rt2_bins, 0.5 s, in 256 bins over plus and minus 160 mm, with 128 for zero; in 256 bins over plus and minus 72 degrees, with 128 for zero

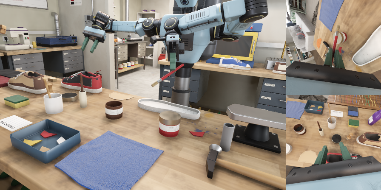R 441 -389 245, 67 6 -74, 30 -93 20, 40. L 495 107 214, 64 29 -71, -70 -16 -70, 9. Camera 1188 357 359, -83 -45 -33, -49 87 3

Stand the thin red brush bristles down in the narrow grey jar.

0 128 128 128 128 128 128 163 169 223 147 177 158 97 254
